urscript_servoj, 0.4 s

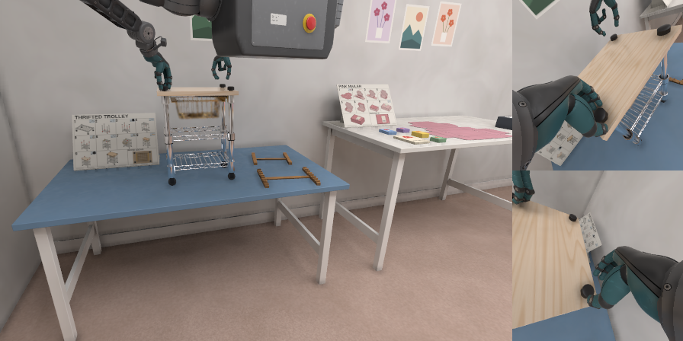R joints 95 47 -101 99 80 -47 19, 597 -138 475, 0 -1 -100, 79 61 -1, 41, tips 15 19 124, 24 75 125, 6 75 125, -10 40 66. L joints 117 58 -133 119 79 -31 24, 496 179 443, -1 -1 -100, -75 66 -1, 38, tips 15 -21 125, 24 -73 126, 7 -73 126, -10 -40 66. Torso joints 451. Base. Camera -744 534 529, 78 -52 -34, -54 -84 2
servoj([1.6582, 0.8229, -1.7679, 1.7312, 1.4016, -0.8162, 0.3378]) # right
rq_move(145) # right
set_thumb([0.015, 0.019, 0.124]) # right
set_index([0.024, 0.075, 0.125]) # right
set_middle([0.006, 0.075, 0.125]) # right
set_ring([-0.010, 0.040, 0.066]) # right
servoj([2.0504, 1.0125, -2.3156, 2.0837, 1.3757, -0.5417, 0.4233]) # left
rq_move(155) # left
set_thumb([0.015, -0.021, 0.125]) # left
set_index([0.024, -0.073, 0.126]) # left
set_middle([0.007, -0.073, 0.126]) # left
set_ring([-0.010, -0.040, 0.066]) # left
set_torso([0.451])
set_base([0.000, 0.000, 0.0000])

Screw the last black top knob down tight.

servoj([1.6547, 0.8219, -1.7702, 1.7292, 1.3974, -0.8117, 0.3381]) # right
rq_move(146) # right
set_thumb([0.015, 0.018, 0.124]) # right
set_index([0.024, 0.076, 0.126]) # right
servoj([1.7624, 1.0012, -1.9898, 2.1942, 0.8488, -1.0658, 1.3642]) # left
rq_move(156) # left
set_thumb([0.015, -0.020, 0.125]) # left
set_middle([0.007, -0.073, 0.125]) # left
set_torso([0.454])
set_base([0.000, 0.000, -0.0001])
